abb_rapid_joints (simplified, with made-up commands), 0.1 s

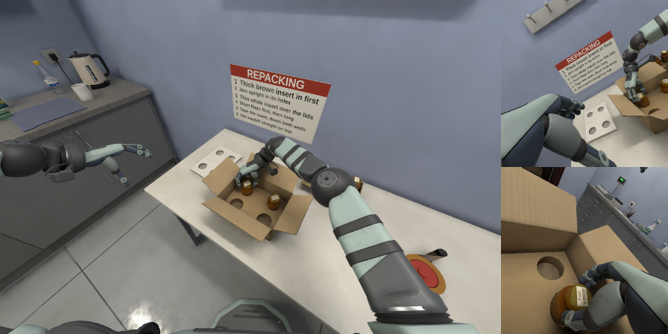R joints 94 -4 54 34 31 -62 -103, 572 36 84, -20 2 -98, 1 100 2, 47, tips 13 9 105, 20 68 105, 6 69 106, -8 34 55. L joints 155 90 55 109 63 -25 -71, 450 339 300, 10 -42 -90, -91 33 -25, 81, tips 13 10 103, 18 -89 104, 3 -89 105, -11 -90 102. Torso joints 713. Base. Head 2 46. Camera 135 6 647, 69 3 -72, 4 -100 0
T_ROB_R: MoveAbsJ [93.9,-3.6,53.9,34.4,30.7,-61.7,-102.7], v10, fine, tool0;
T_ROB_R: g_MoveTo 46.8;
T_ROB_R: Set_thumb [13.1,9.3,104.5];
T_ROB_R: Set_index [19.8,68.4,105.4];
T_ROB_R: Set_middle [5.5,68.9,105.6];
T_ROB_R: Set_ring [-8.3,34.1,55.2];
T_ROB_L: MoveAbsJ [155.4,89.7,54.9,109.0,62.5,-24.5,-70.6], v10, fine, tool0;
T_ROB_L: g_MoveTo 80.6;
T_ROB_L: Set_thumb [12.6,10.3,103.3];
T_ROB_L: Set_index [17.8,-89.0,104.3];
T_ROB_L: Set_middle [3.4,-89.5,105.3];
T_ROB_L: Set_ring [-10.6,-90.1,102.1];
Set_torso [712.9];
Set_base [0.0,0.0,0.0];
Set_head [2.2,45.9];

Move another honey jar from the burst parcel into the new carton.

T_ROB_R: MoveAbsJ [93.9,-3.6,54.1,34.7,30.8,-61.5,-102.8], v20, fine, tool0;
T_ROB_R: Set_thumb [13.0,9.0,104.5];
T_ROB_R: Set_index [20.2,67.9,105.4];
T_ROB_R: Set_middle [5.5,69.6,105.6];
T_ROB_R: Set_ring [-8.3,34.1,54.5];
Set_base [0.0,0.1,0.0];
Set_head [2.3,46.0];
